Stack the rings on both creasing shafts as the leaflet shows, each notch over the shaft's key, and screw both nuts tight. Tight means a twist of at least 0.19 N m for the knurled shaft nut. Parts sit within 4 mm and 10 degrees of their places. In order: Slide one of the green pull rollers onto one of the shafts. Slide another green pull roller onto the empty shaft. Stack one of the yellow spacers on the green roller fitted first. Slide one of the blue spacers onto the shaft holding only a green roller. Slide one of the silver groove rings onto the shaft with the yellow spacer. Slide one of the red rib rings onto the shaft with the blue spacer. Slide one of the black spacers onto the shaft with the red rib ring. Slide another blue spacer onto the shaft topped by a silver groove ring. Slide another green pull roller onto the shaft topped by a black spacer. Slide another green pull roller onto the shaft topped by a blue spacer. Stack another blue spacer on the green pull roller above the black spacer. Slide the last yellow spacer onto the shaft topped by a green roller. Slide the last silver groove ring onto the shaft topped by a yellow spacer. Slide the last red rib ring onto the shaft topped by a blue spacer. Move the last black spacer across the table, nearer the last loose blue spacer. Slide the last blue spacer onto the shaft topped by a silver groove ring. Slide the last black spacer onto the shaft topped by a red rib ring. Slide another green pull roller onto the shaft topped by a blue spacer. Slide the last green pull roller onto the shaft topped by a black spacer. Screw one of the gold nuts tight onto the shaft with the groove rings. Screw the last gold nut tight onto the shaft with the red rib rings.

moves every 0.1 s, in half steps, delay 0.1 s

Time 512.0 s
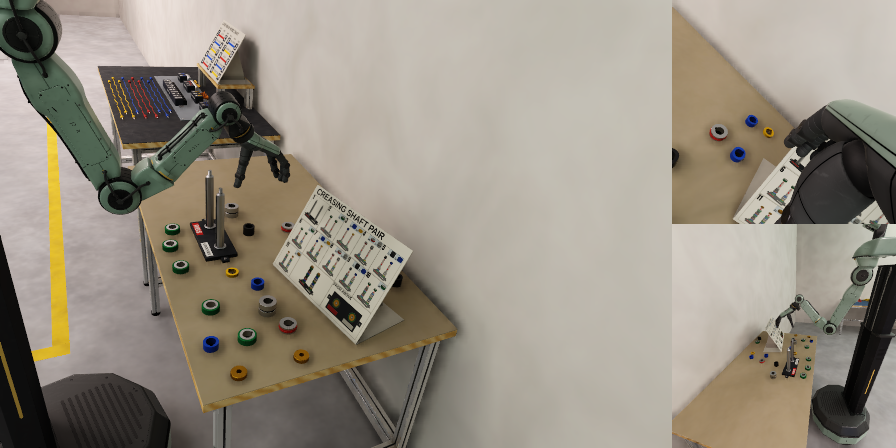C531 R464659575500600500577500563115t519487648i527625649m505626650r484626645e382656528

hold
Rm500498500
Ri497500500m500477498r500488501
Ri495500500m501448482r500451492
Ri493500499m502436455r502430465
Rm502455450r503442438
Rm502481465r503474446
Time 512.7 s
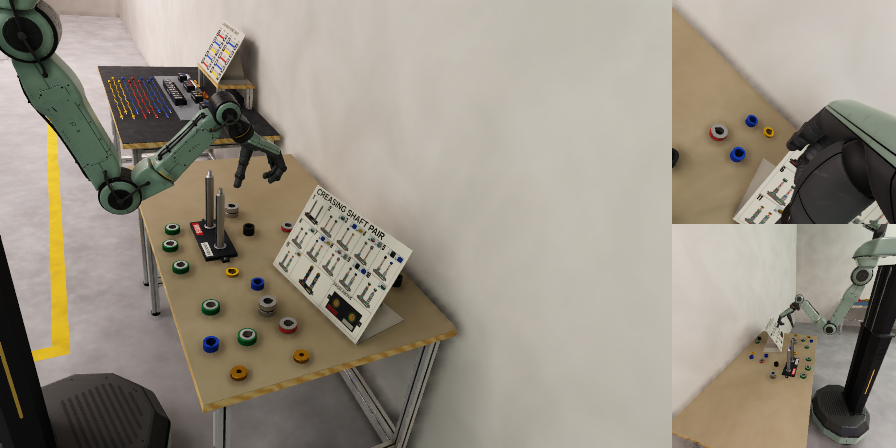C531 R464659574500600500577500563083t519487647i520622650m507557608r486553609e382656528

Rm501496487r501495471
Rm500498492
Ri500501500m500500494
R499504492500508500500t500503501i500497500m500500496r500500499
R500512480502518502500t500507501i500493500
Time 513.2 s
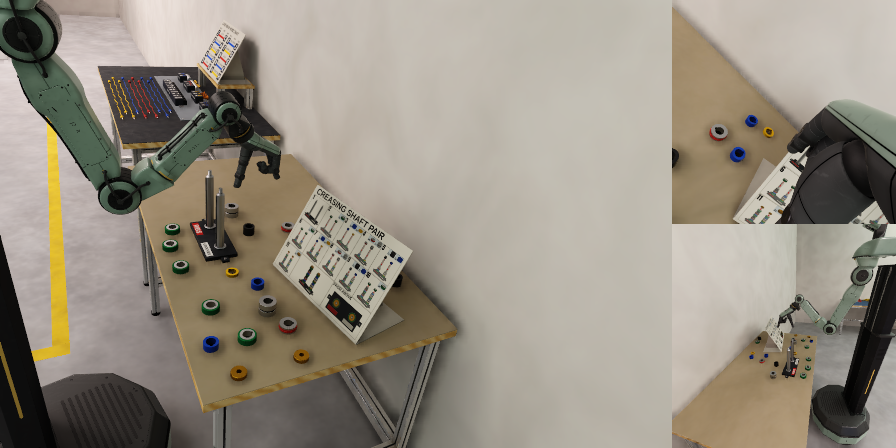C531 R464659574500600500579500561080t520488648i520620650m508553590r487548580e381657528

R498522464506530505500t500510501i500491500
R499530450506542503500t500511500i500491500
R498536439508550503500t500510500i500490500
R497540433510556503500t500510500i500490500
R497542431510558501500t500510500i500495500
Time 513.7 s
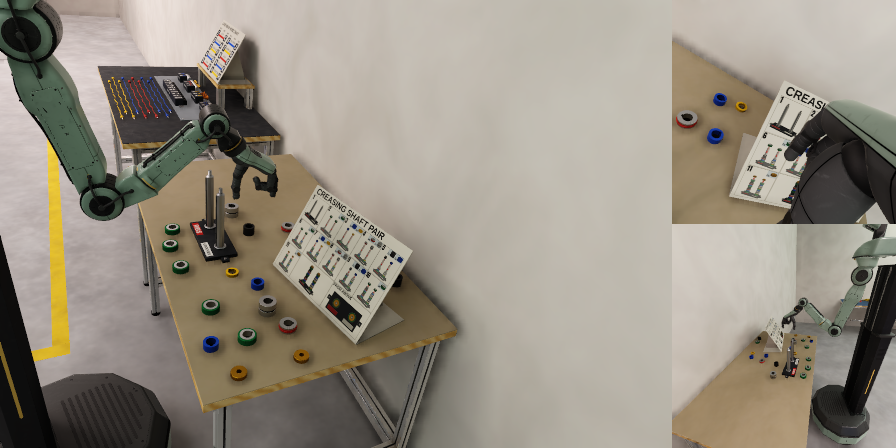C531 R464668560498600508597500524055t520504649i520604650m508553590r487548580e369660522

R497544431510558501500t500504500i500497500
R497546429510558499500t500504500
R497548429510560499500i500496500
R497550429510560497500t500509500i500490500m500500497r500500497
R497550431511558495500t500501500i499500500m500499500r501500500
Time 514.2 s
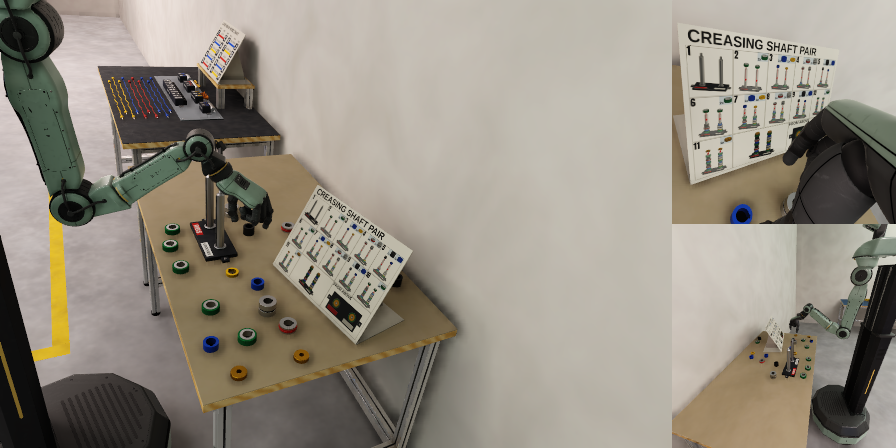C531 R463681541506598519595501469043t520512649i520597650m508553589r487548579e354663517

R495548431511558493500m500500501r500500501
R495548431511558491500
R493546433509558491500i500502500
R493546433507560491500
R493544435505558488500
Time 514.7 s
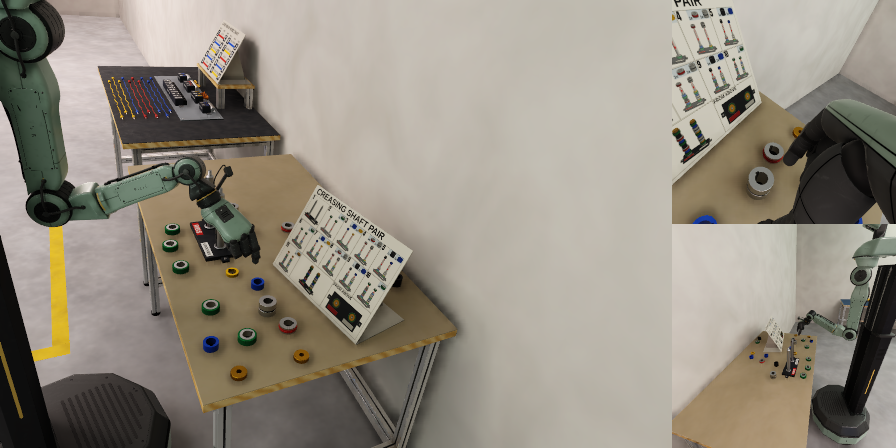C531 R463693522525595521564501423046t520512649i519600650m508553590r487548580e344663515

R493546437505558488500
R493546437505558486500
R495546437503560486500
R496548437501560488500
R498552439499558488500
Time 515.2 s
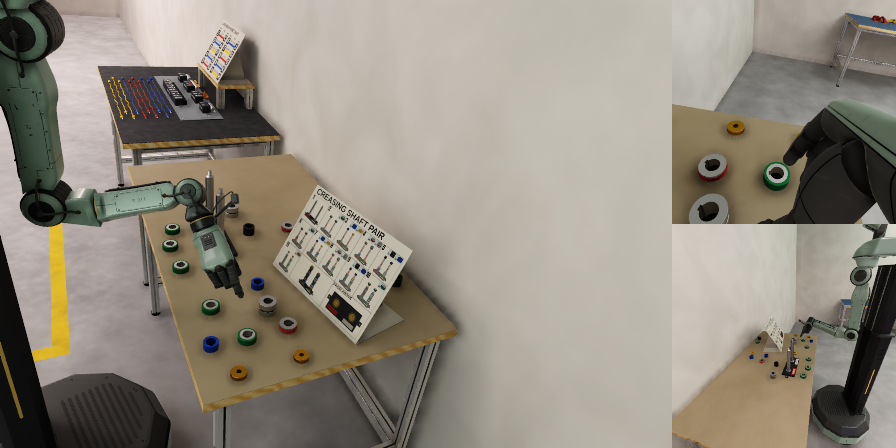C531 R462706504544589507514501401046t520511649i519600650m508553590r487548580e344663515

R504554444497554488500
R507552448497548490500
R510546461499536494500
R512538477498522498500
R509522489498510500500
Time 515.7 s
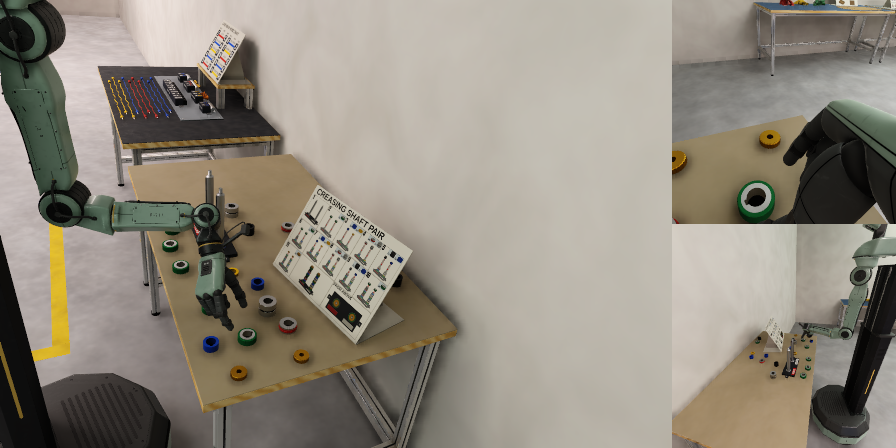C531 R464719491550585488476500403046t520511649i519600650m508553590r487548580e354663517

R504508496
R500502500500500500500
hold
Rt499501500
R504508498t499504500i500497500
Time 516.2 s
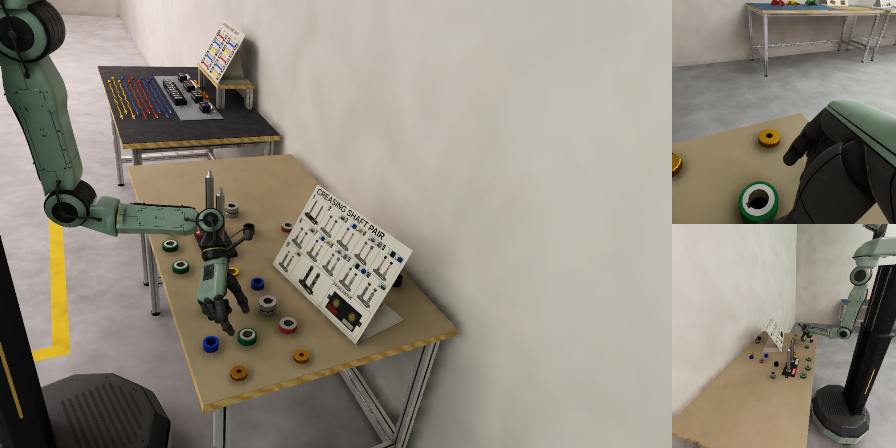C531 R465720490551585487475500403046t520512649i519600650m508553590r487548580e355662517

R510522497t499505500i500495500
R519534494t500505500
R523542492t500504500i500495500
R521538494t500504500i500495500
R517528496t500504500i500495500
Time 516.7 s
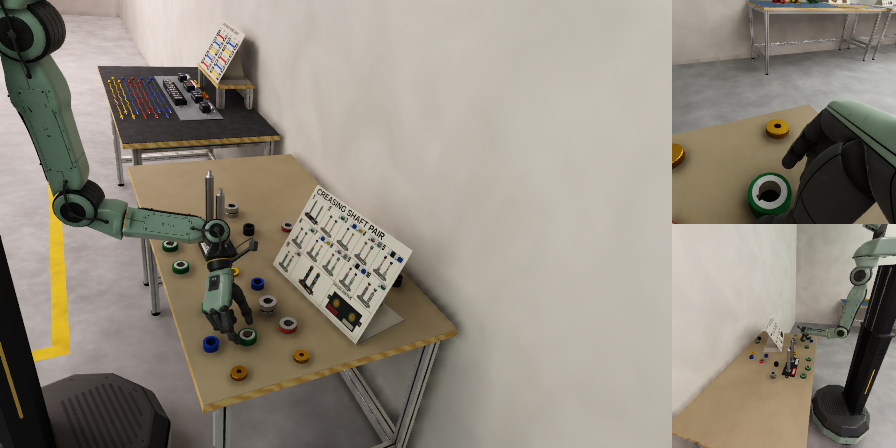C531 R469729489550585487475500403036t519518649i519594650m508553590r487548580e362662517

R510516499t500504500i500494500
Rt500504500i500494500
R500500500t500504500i500494500
Rt500504500i500494500
Rt501505499i501494499m500500499r500500499
Rt501514498i502486497m500500496r500500497
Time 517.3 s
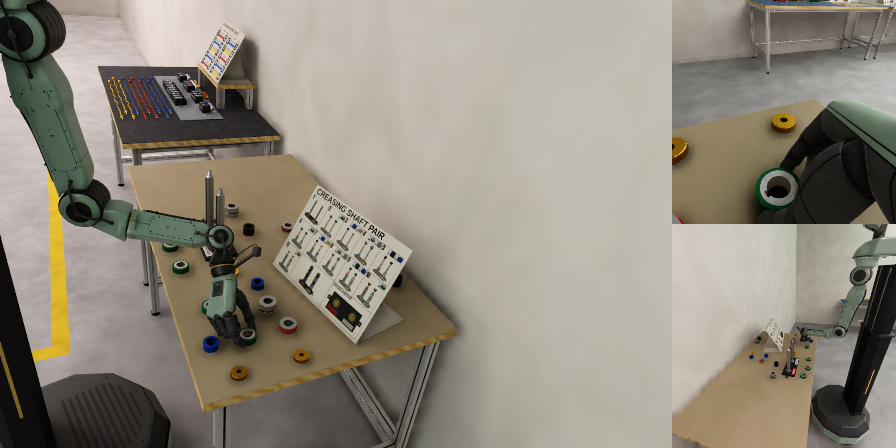C531 R471731488550585487475500403028t519522649i519587650m508552590r487548580e364662518

Rt502522495i503479494r500500496
Rt502523495i503478494m500500496r500500496
Rt502525494i503477494m500500496r500500497
R500484502m500500496r500500497
R500462502500498500500m500500496r500500497
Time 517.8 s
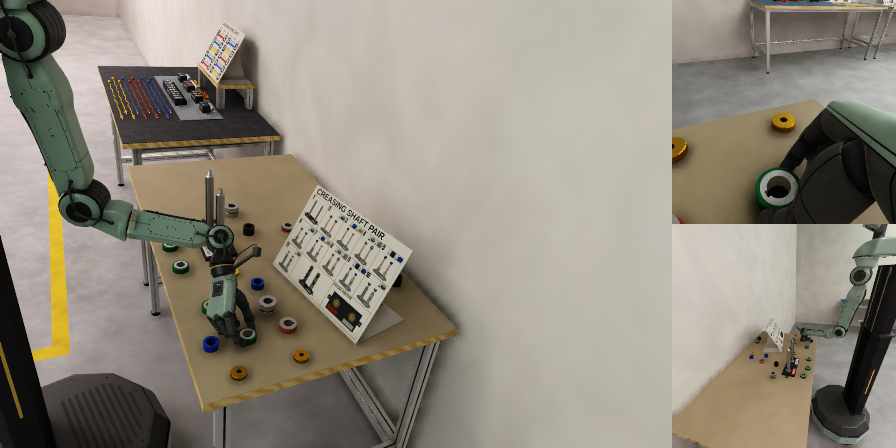C531 R471730489550585487475500403026t520524648i520585650m508553583r487549574e363662518

R497444514500484500500t502523495m500500496r500501497
R493434531500466502500m500500496r500501497
R491438547502452502500
R490446555502444502500m500501497r500501497
R490454559500442502500
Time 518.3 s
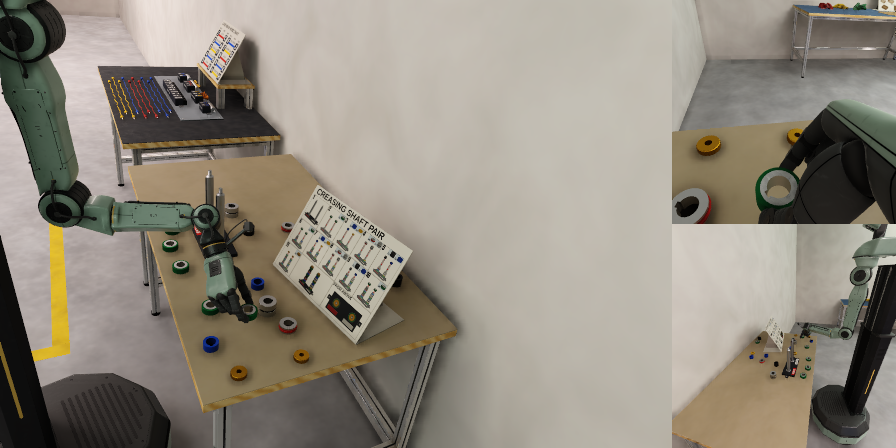C531 R469714499550586505509500400026t520524649i520585650m508553577r487550570e348663516

R490458561500440502500
R489460563500438502500r500502499
R489458565500440502500
R487456569500440502500
R484454573500438502500
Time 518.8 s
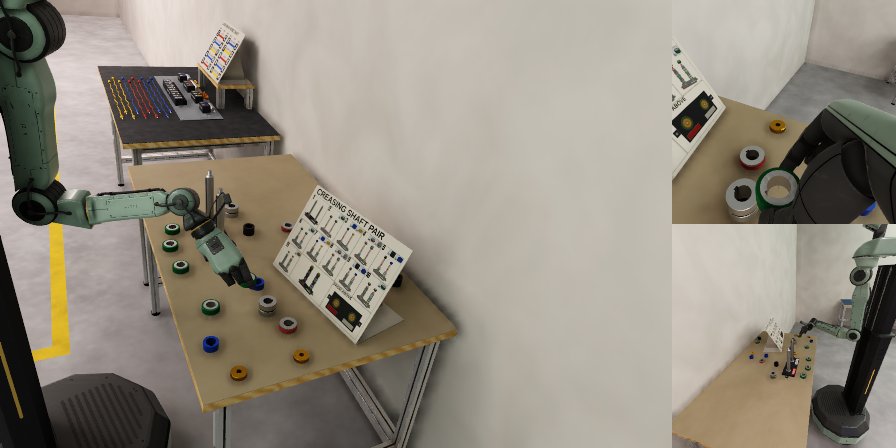C531 R465702518537588529561500421026t520524649i520585650m508554576r487552568e337662515

R486452573500438500500
R485452571500440500500
R485454571500440500500
R485456571502438500500
R485458567504438500500
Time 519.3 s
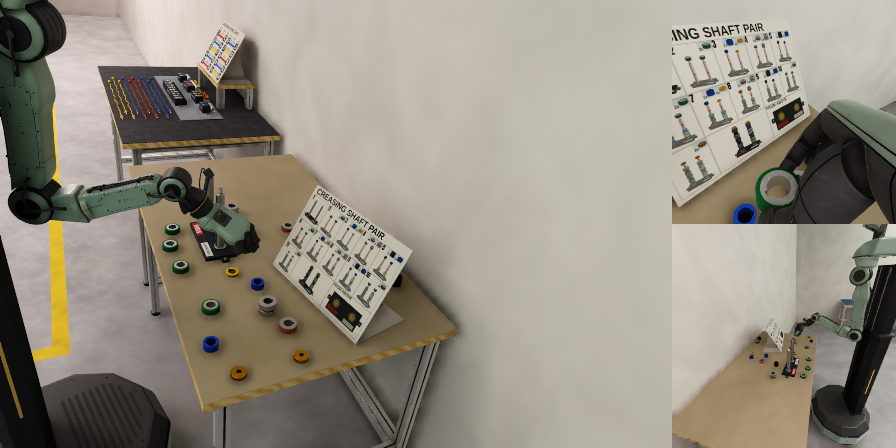C531 R459689538516589543594499467026t520524649i520585650m508554576r487552568e337662515

R487460563504438500500
R489462563504438502500
R490464561504440502500
R490466561506440503500
R490466561506438503500
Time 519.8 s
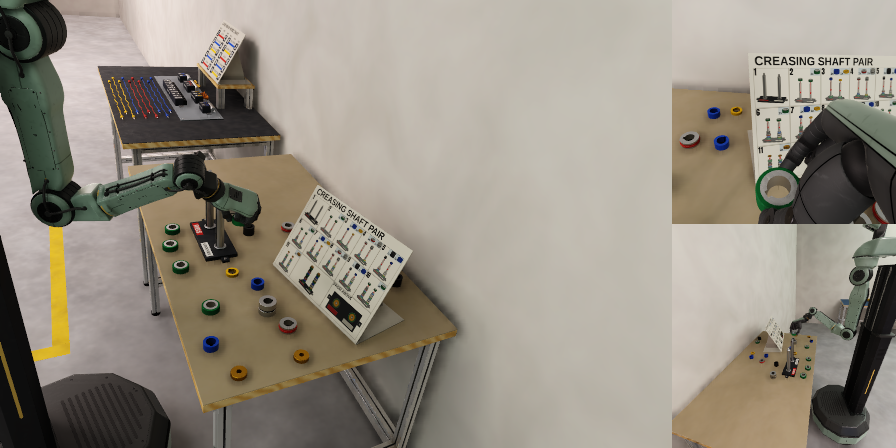C531 R455679556489588546597500523026t520524649i520585650m508554576r487552568e352663516

R490468559504438502500
R490468559504440502500
R490470561506440505500
R487470563504438504500
R486474559504444504500
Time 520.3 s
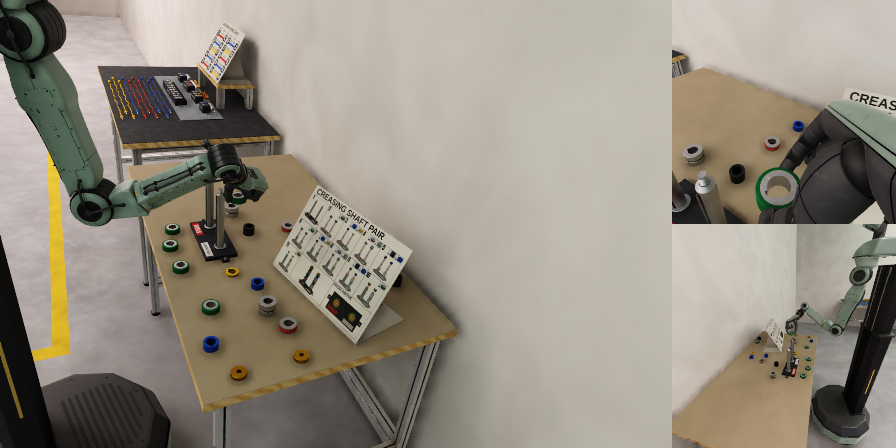C531 R450671572464587534568500573026t520524649i520585650m508554576r487552568e375659519

R484478553504452504500
R483486543502462504500
R485492531502474502500
R490498519502486502500
R495500508
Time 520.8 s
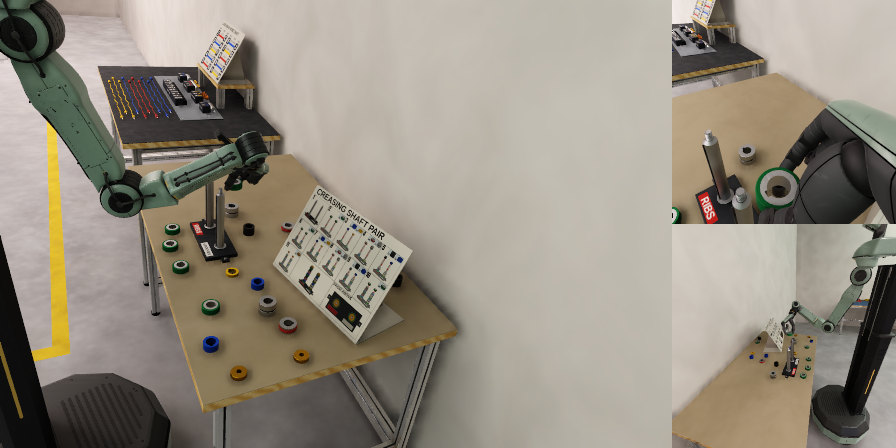C531 R446668582453585522542500591026t520524649i520585650m508554576r487552568e386655524

hold
hold
R477504510500502500500
R456512521500504500500
R451516523500504500500
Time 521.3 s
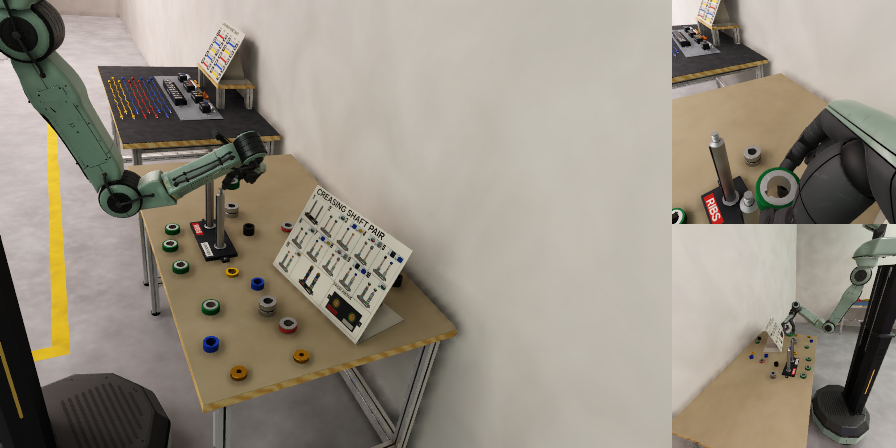C531 R441669584453585523543500590026t519524649i520585650m508554576r487552568e382657524

R460518518
R477520510
R492524503
R500524500
R500522500
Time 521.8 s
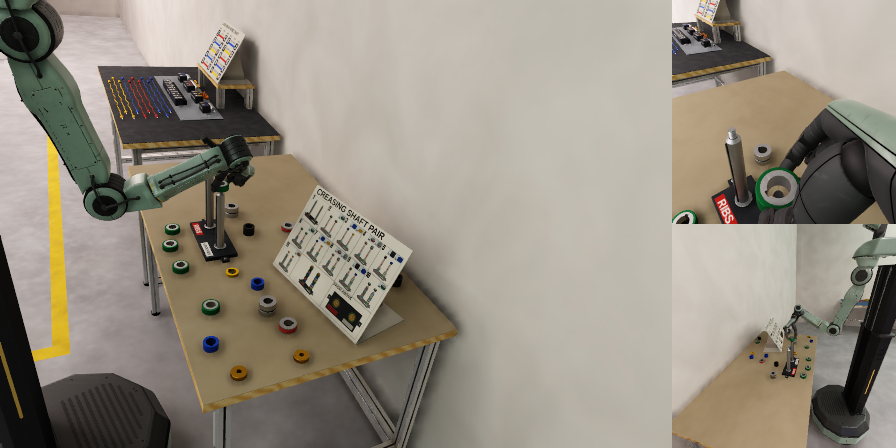C531 R435675587453585523544500590026t519524649i520585650m508554576r487552568e375659523

R498520500500502500500
R498520500
R500520500
R500522500
R500528500
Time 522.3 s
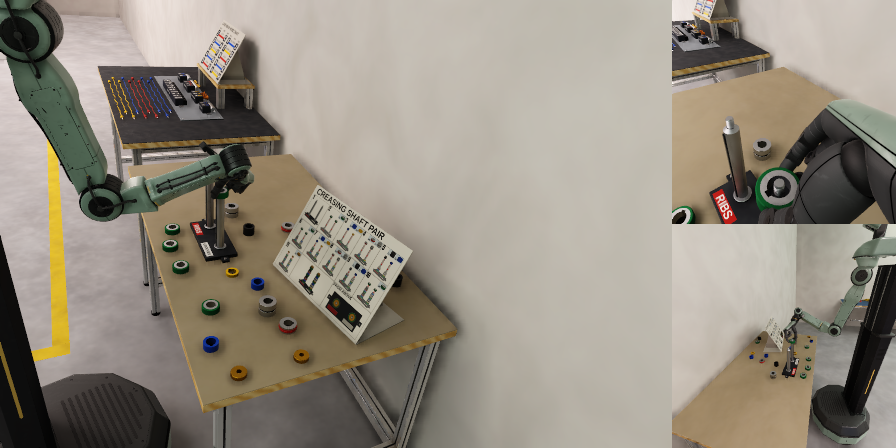C531 R435681587453585523545500589026t519524649i520585650m508554576r487552568e373660523

R500534500
R500546500
R500556500
R500568500
R500576500t501524495
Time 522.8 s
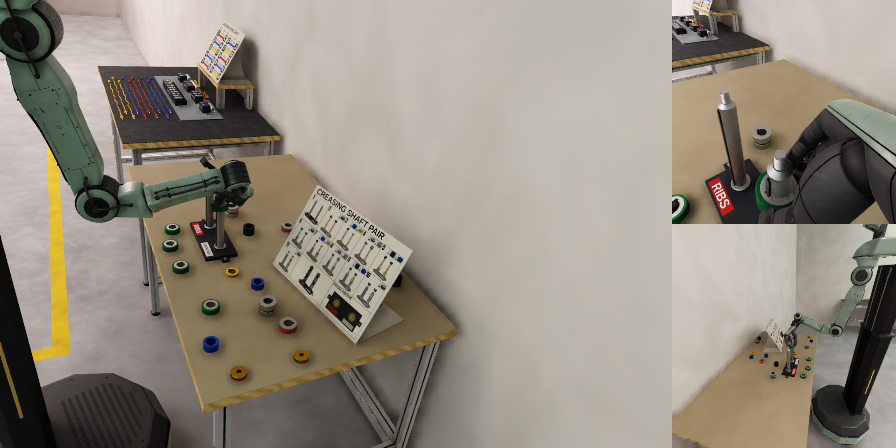C531 R435695587453585523545500589026t519524649i520585650m508554576r487552568e370660522

R500580500500500498500
R500580500
R500580500
R500578500
R500566500
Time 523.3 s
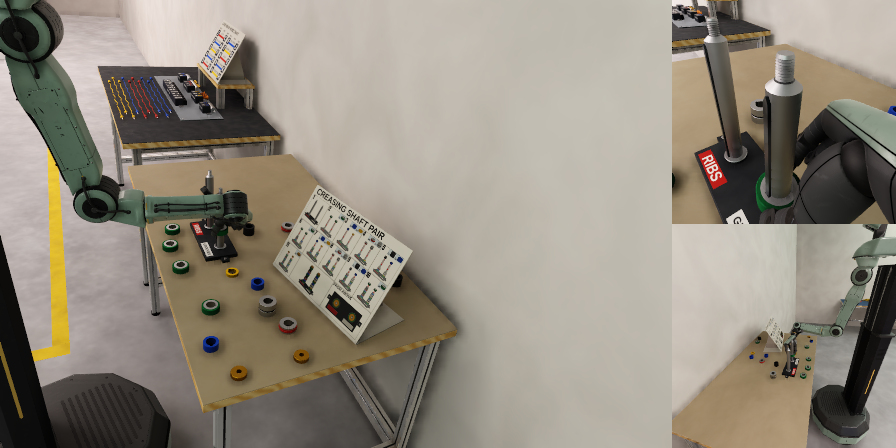C531 R435717587453585523544500590026t518524649i520585650m508554576r487552568e370660522

R500550500
R500532500
R500518500
hold
R500502500
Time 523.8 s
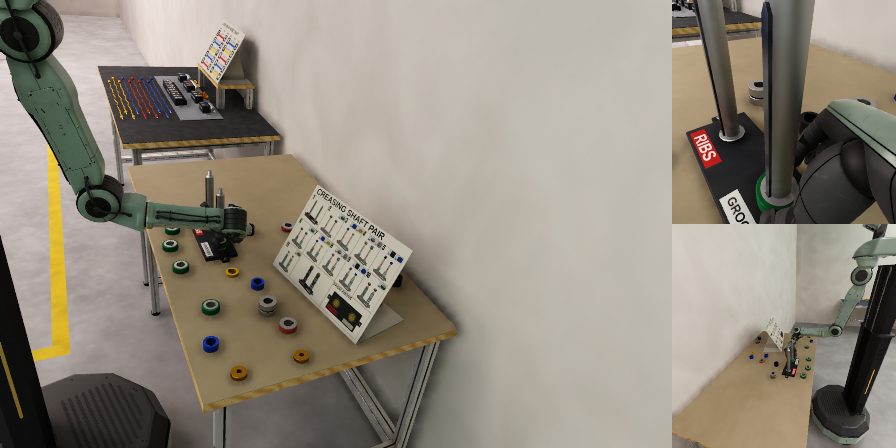C531 R435726587453585524545500589026t518524649i520585650m508554576r487552568e371660522

hold
hold
R500500500t502518496i503483496
R500498500t501506499i501494499
Rt500499500i500501500
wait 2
Rt500499500i500501500
Rt500497500i500503500
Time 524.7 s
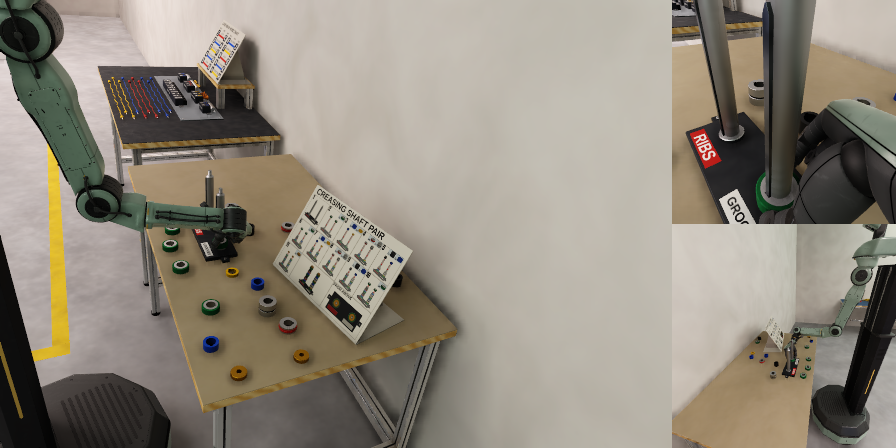C531 R435726587454585523545500589030t518522649i520588650m508554576r487552568e371660522

R513494493t501494500i500507500m500499504r500498503
R532486483500502500500t501492500i500510500m500499508r500497507
R547474475500514500500t501492500i500510500m500498509r500497508
R554464467500530502500m500500507r500499507
R550460467500546502500t500498500m500500505r500499505
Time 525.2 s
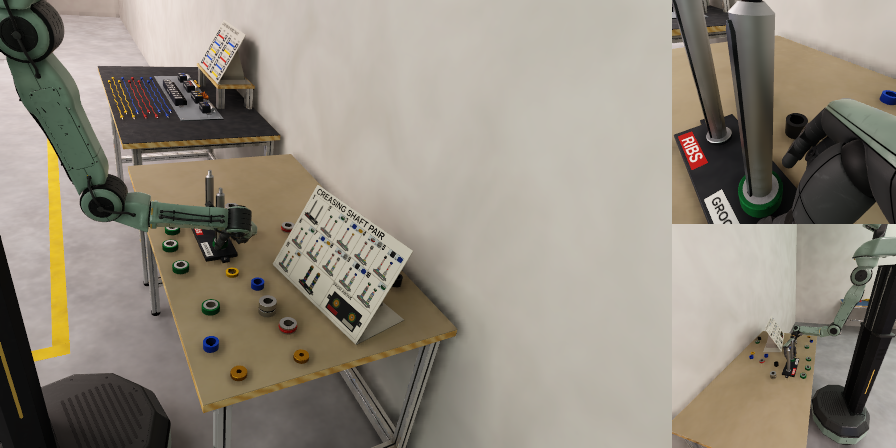C531 R443721583455585527552500586044t519513649i519599650m508552585r487549575e373660521

R537460470502554500500
R529464475502558500500m500500502r500500502
R527466477500560502500
R528466479502560500500
R526468479502560500500
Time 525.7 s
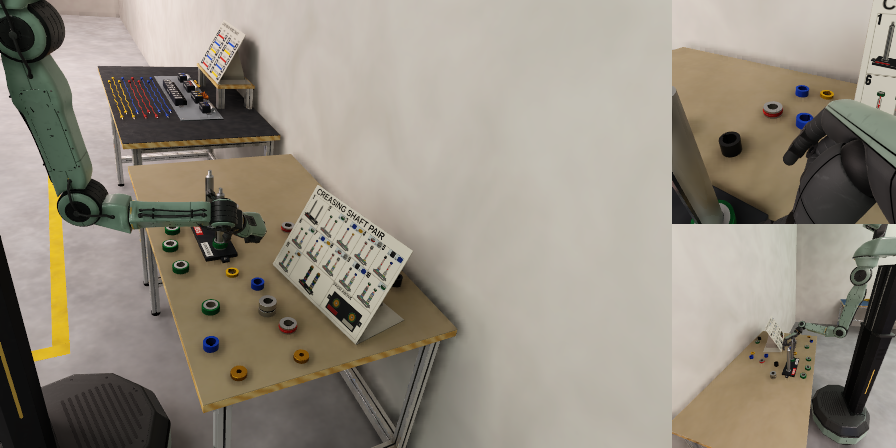C531 R454711576474584547588500548046t519511649i519601650m508552589r487549579e357662517

R524470480502558500500m500500501
R524468480502556498500
R522470482502554498500
R522472482502552500500
R524472482502550500500
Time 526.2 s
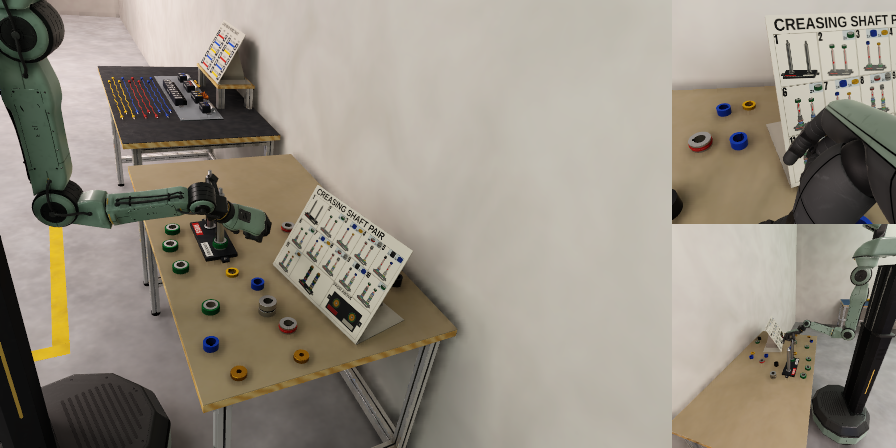C531 R462702571502583556600500496046t519511649i519601650m508552590r487549580e346663515

R526472483502548498500
R526472483502548498500
R526472483502548498500
R528470483502550496500
R530472481502552496500
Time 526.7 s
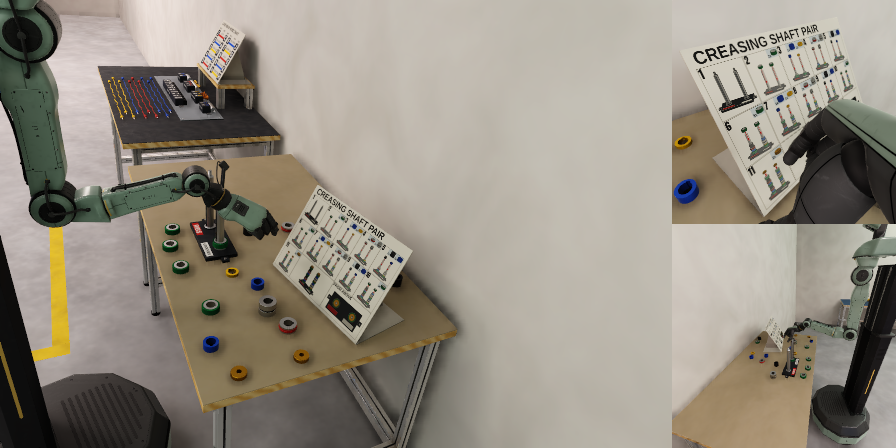C531 R470694565528581551588500452046t519511649i519601650m508552590r487549580e347663515

R532470481504554496500
R532470483505556494500
R532468483503558494500
R530468485503560494500
R530470487503560492500
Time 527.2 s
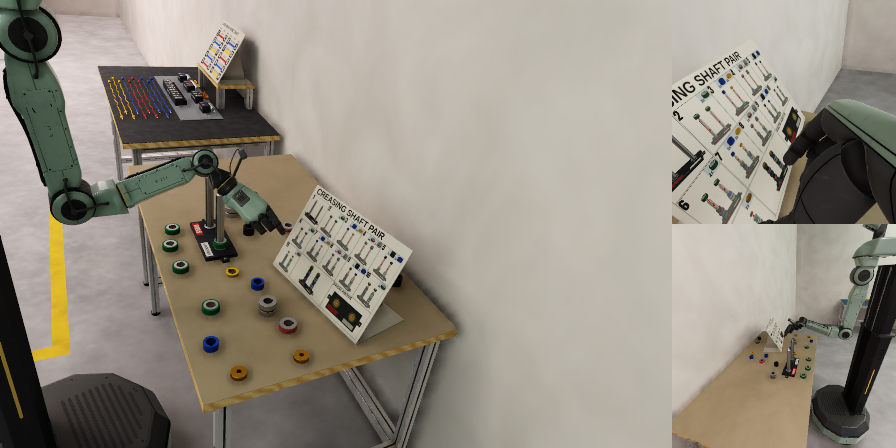C531 R480685559555577533551500414046t519511649i519601650m508552590r487549580e360662523

R529472489503558490500
R529472491501558490500
R527472493499560492500
R529472493499560492500
R527474495499554492500
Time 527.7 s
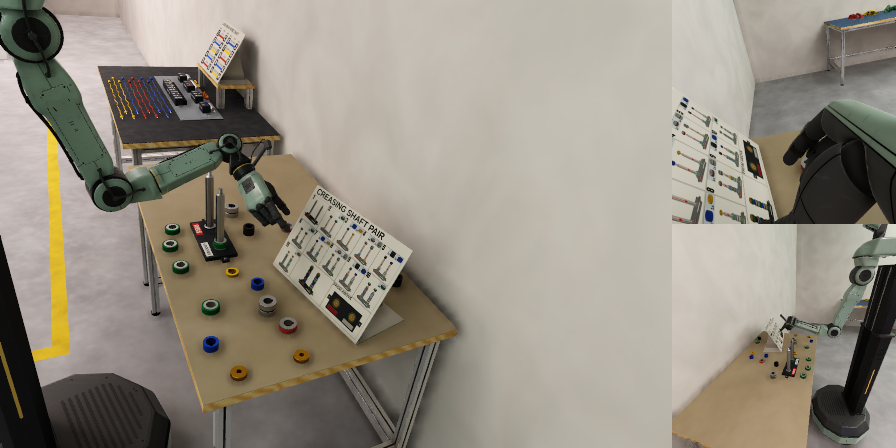C531 R488677554571571498497500400046t519511649i519601650m508552590r487549580e379655538

R523478496499548492500
R517482496499538494500
R512488497498526498500
R506494499498514500500
R502496500
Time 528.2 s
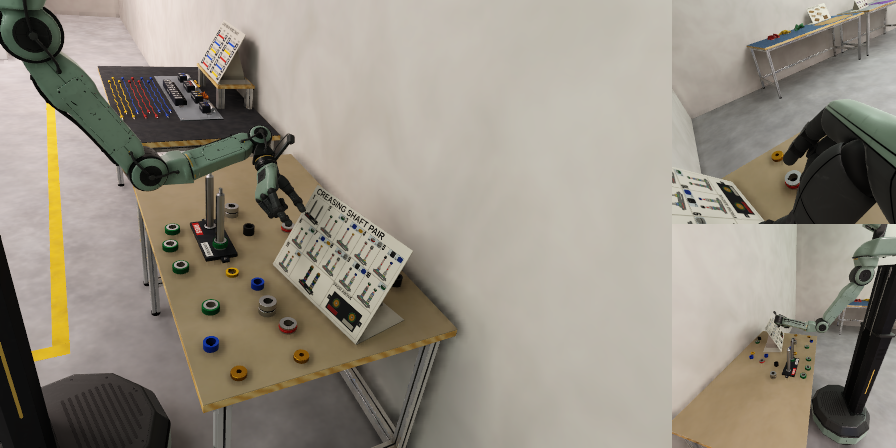C531 R494672552570566471462500408046t519511649i519601650m508552590r487549580e393646548

hold
hold
hold
B502500503
B507500510
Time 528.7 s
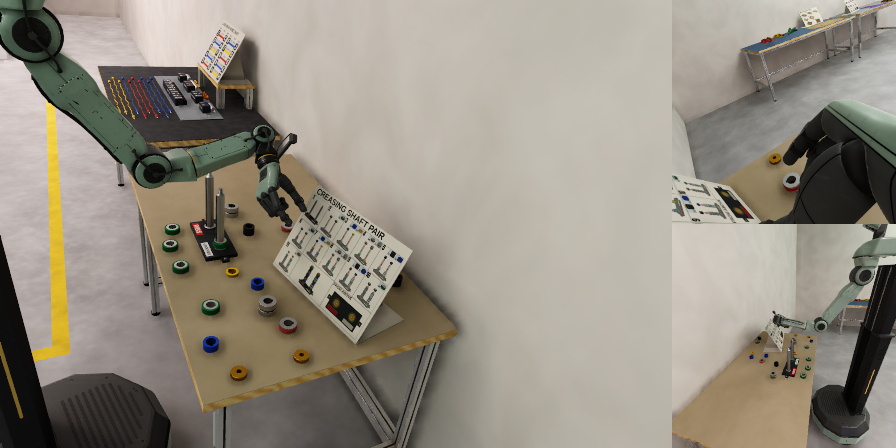C531 R493672552569566471461500408046t519511649i519601650m508552590r487549580e394646549

B514500519
B522501529
B528501538
R501502506 B533501544
B538502550
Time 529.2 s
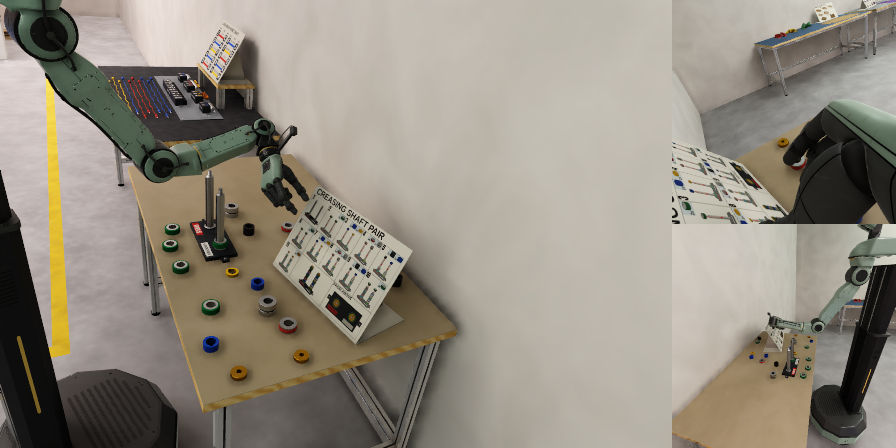C531 R496672575572566478471500404046t519512649i519601650m508552590r487549580e397646564

R500500502 B542502557
B545502560
B547503562
B548503564
R498500502 B547503562
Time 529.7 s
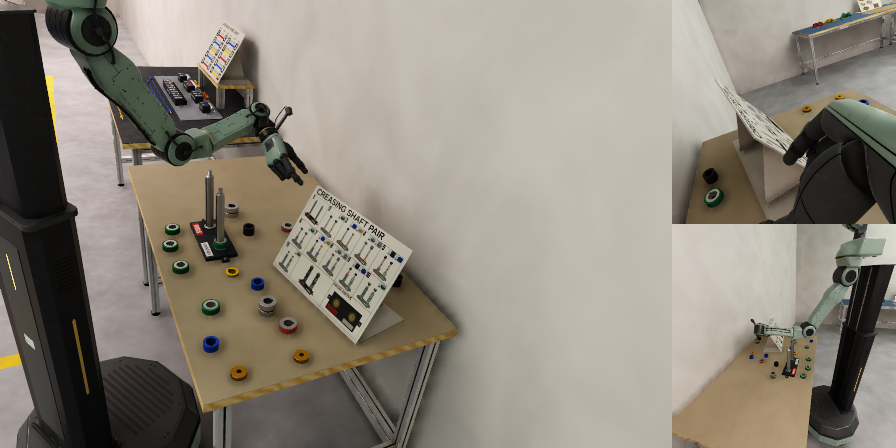C531 R492672628575566495494500400046t519511649i519601650m508552590r487549580e399646596

B545503560
B543502557
B539502551
R500498498 B534502546
B529501539
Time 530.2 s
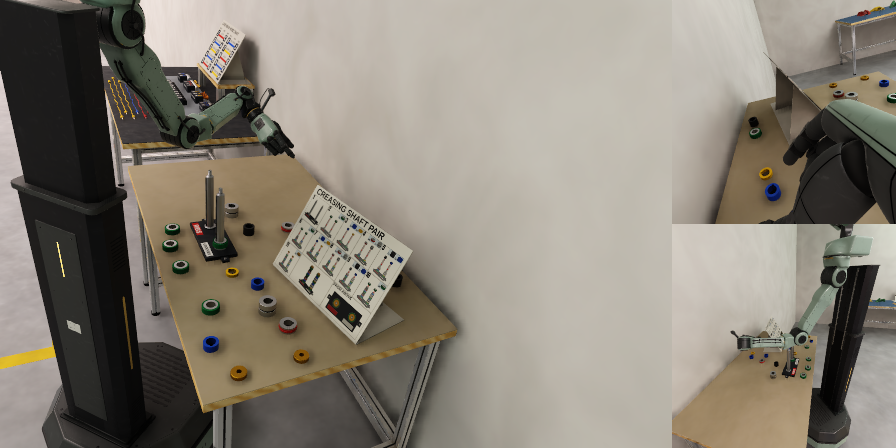C531 R477672677574566511515500401046t519511649i519601650m508552590r487549580e394646623

B523501529
R500498496 B516501521
B508501511
R503498494 B503501502
B501501494
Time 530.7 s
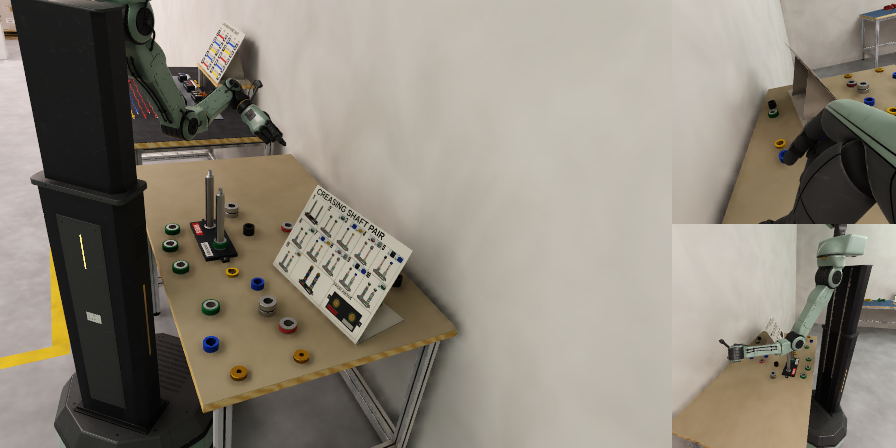C531 R469672695573566517523499403046t519511649i519601650m508552590r487549580e391646632

B503500487
B505500479
R502502502 B507500470
B508500463
R502500498 B510500456
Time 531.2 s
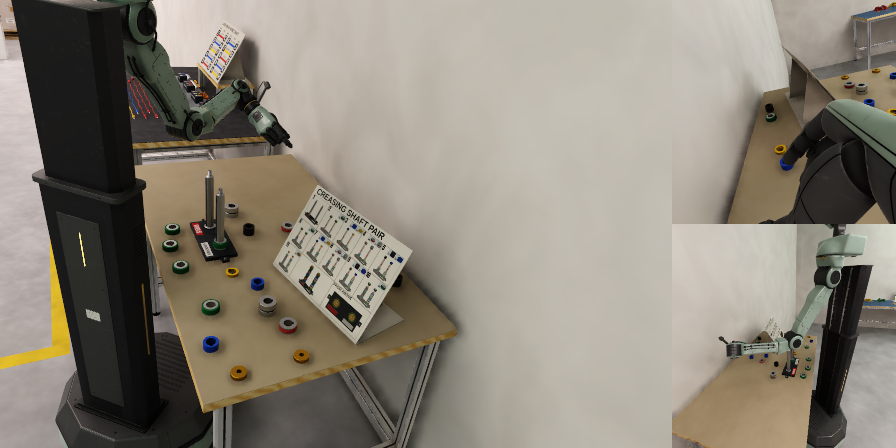C531 R480672689574566512516500401046t519511649i519601650m508552590r487549580e399646633

B511500451
R502500498 B512500446
B513500441
R500500500500502500500 B514500437
R500500500 B515500434
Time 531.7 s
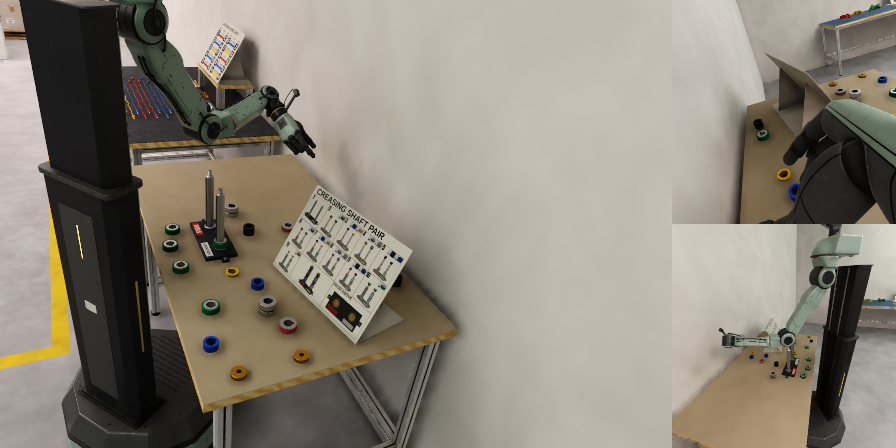C531 R506672670575566497496500400046t519511649i519601650m508552590r487549580e415646631

B516499432
B516499430
B515499432
B515499434
B515499435
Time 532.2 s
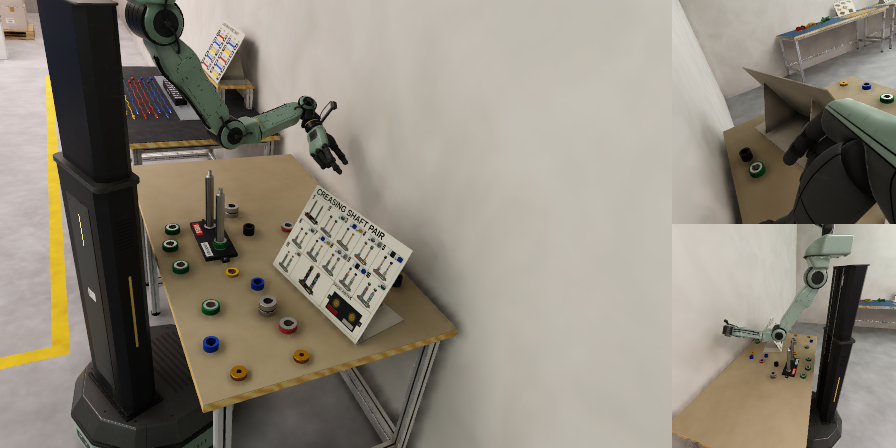C531 R532672640572566478470500404046t519511649i519601650m508552590r487549580e435646625

B514499438
B513499442
B512500448
B511500454
B509500459
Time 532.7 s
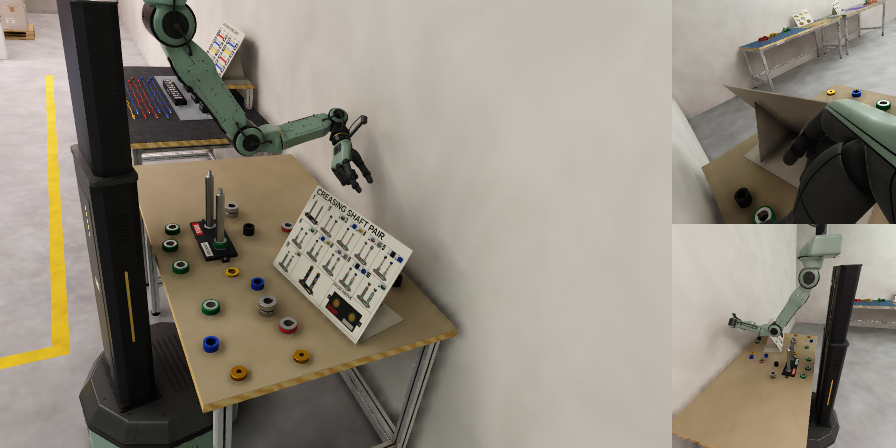C531 R548672609565566463451500413046t519511649i519601650m508552590r487549580e450646617

B508500466
B506500474
R500500502 B504500482
R500500504500498500500 B502500491
R498498504
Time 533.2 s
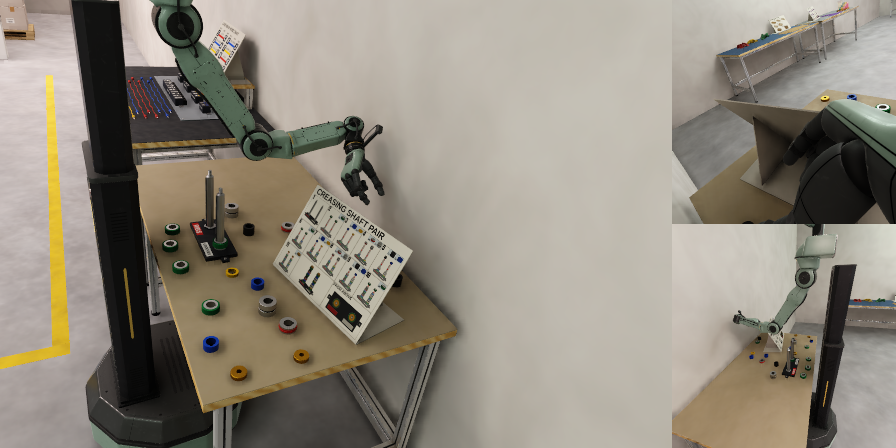C531 R553672593561566456442500419046t519512649i519601650m508552590r487549580e455646612

hold
hold
hold
hold
hold
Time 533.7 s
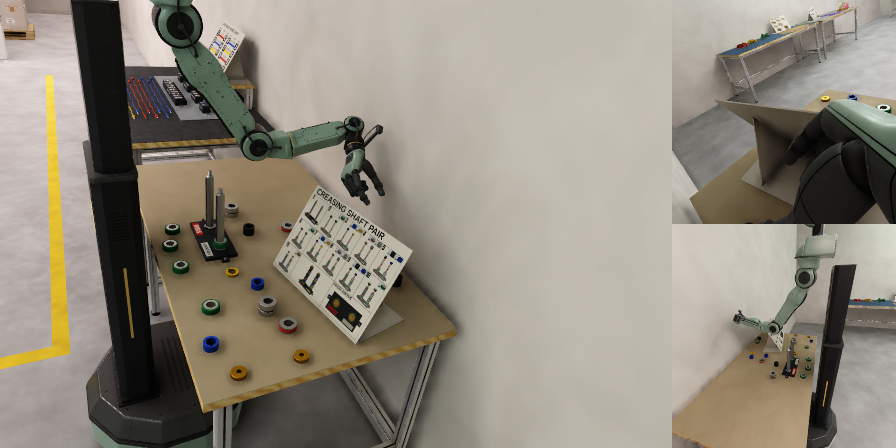C531 R553672594561566457442500418046t519511649i519601650m508552590r487549580e455646612

hold
R500502500
R500508500e500510500
R500520500e500522500
R500532500e500534500
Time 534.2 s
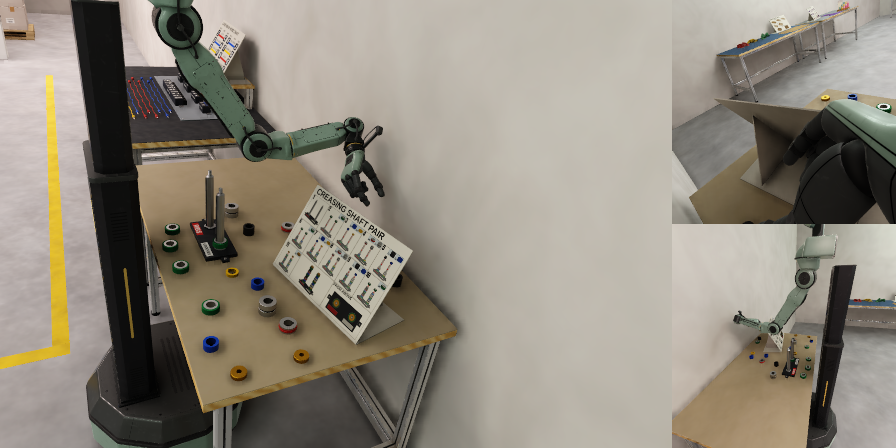C531 R553674594561566457442500418046t519511649i519601650m508552590r487549580e455649612

R500542500e500540500
R500552500e498542500
R500550500e498540500
R500542500e500540500
R500538500e500540500
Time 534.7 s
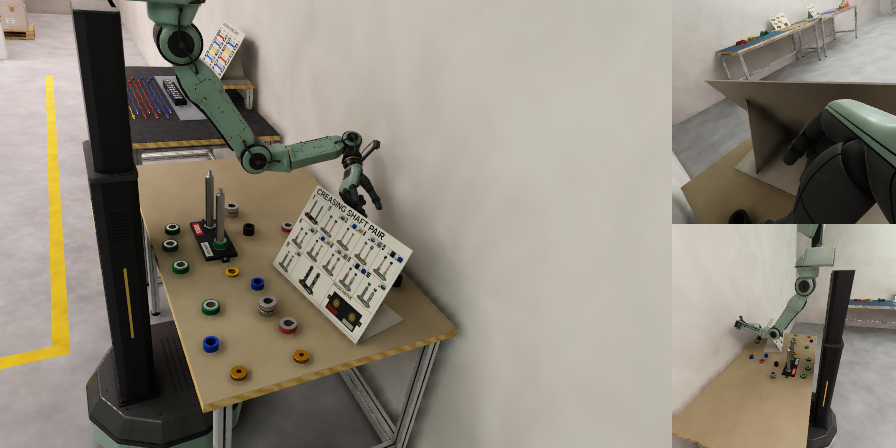C531 R553687594561566457442500418046t519511649i519601650m508552590r487549580e455660612

R500538500e500540500
R500540500e500540500
R500538500e500540500
R500538500e500540500
R500538500e500540500
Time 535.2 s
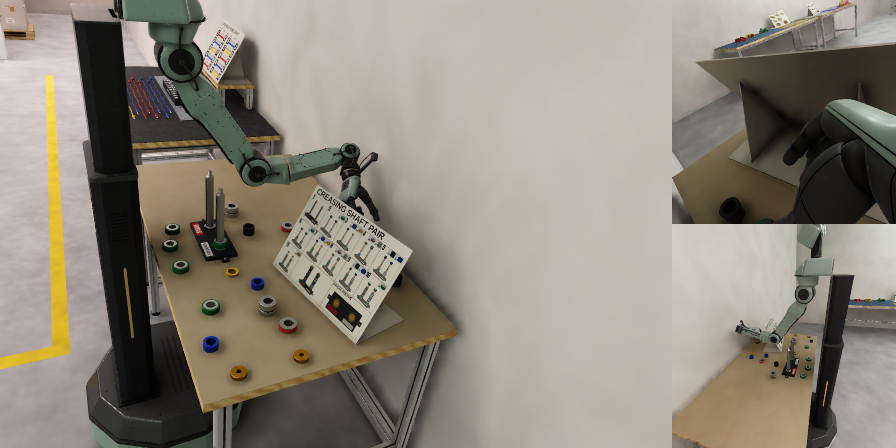C531 R553698594561566457442500418046t519511649i519601650m508552590r487549580e455671612

R500540500e500540500
R500540500e500540500
R498538500e500540500
R498538500e500540500
R500538500e500540500
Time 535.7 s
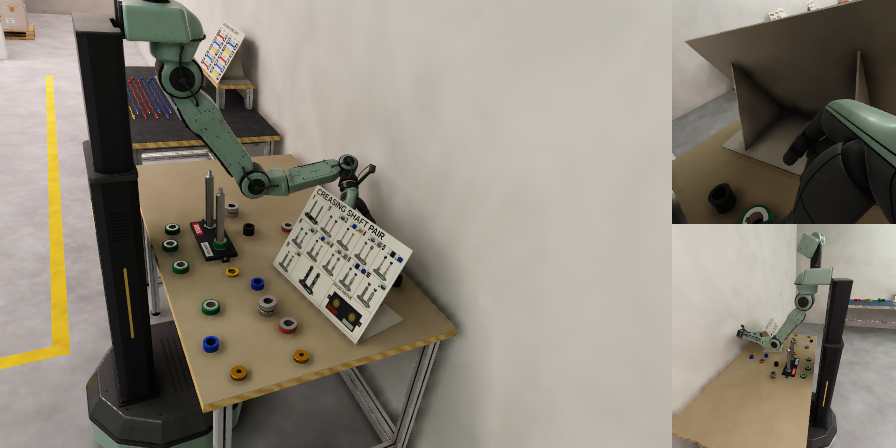C531 R553709594561566457442500418046t519511649i519601650m508552590r487549580e455682612

R500532500e502540500
R500518500e502530500
hold
hold
hold
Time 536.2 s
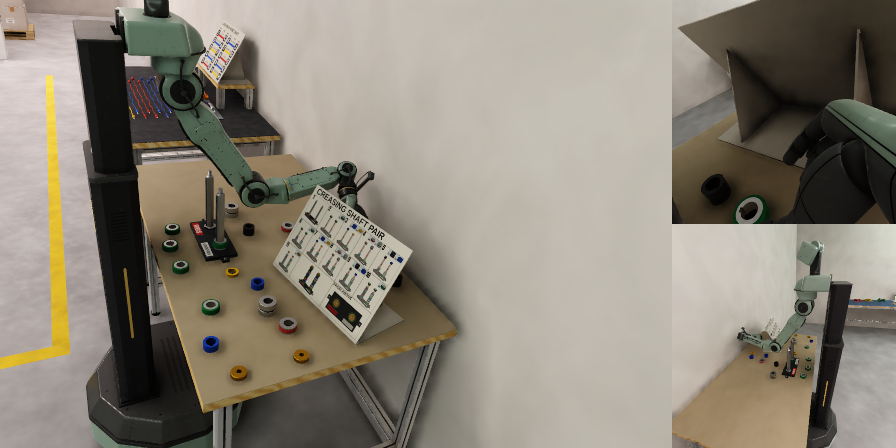C531 R553714594561566457442500418046t519511649i519601650m508552590r487549580e455688612

hold
R500502502
R491504513500504500500
R486508521500506500500
R497518512500504500500
R513528495
